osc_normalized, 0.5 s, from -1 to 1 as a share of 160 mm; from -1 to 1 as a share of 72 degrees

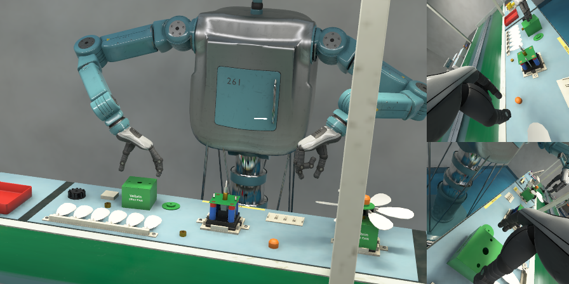R 304 -285 110, 1 0 -100, -9 100 0, 96, tips 15 -12 123, 21 105 124, 4 106 125. L 407 232 203, 1 0 -100, -47 88 0, 16, tips 15 -25 124, 16 -68 125, 7 -44 74. Base. Camera 2046 339 810, -93 -21 -31, -24 97 5

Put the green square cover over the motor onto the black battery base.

[0.008, -0.004, -0.191, -0.001, 0.007, 0.000, -1.00, 0.000, 0.000, 0.000, 0.000, 0.000, 0.000, 0.000, 0.000, 0.000, 0.000, 0.000, 0.000, 0.000, 0.000, 0.000, 0.69, 0.000, 0.000, 0.000, 0.000, 0.000, 0.000, 0.000, 0.000, 0.000, 0.000, 0.000, 0.000]
